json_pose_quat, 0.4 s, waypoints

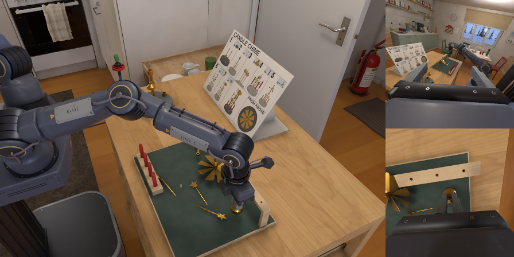R 582 -590 79, 8 -2 -100, -7 -100 1, 11. L 286 293 460, 35 -93 -10, -93 -36 12, 110. Base. Camera 259 -1010 827, 30 68 -66, 91 -42 -1
{"right": {"position": [0.582, -0.590, 0.079], "rotation": [0.007, 0.998, -0.034, 0.042], "gripper": 0.011}, "left": {"position": [0.286, 0.293, 0.460], "rotation": [0.416, 0.633, -0.383, 0.528], "gripper": 0.110}, "base": [0.000, 0.000, 0.000]}

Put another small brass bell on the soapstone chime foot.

{"right": {"position": [0.574, -0.464, 0.132], "rotation": [0.004, 0.998, 0.055, 0.043], "gripper": 0.009}, "left": {"position": [0.286, 0.292, 0.460], "rotation": [0.417, 0.633, -0.385, 0.527]}}
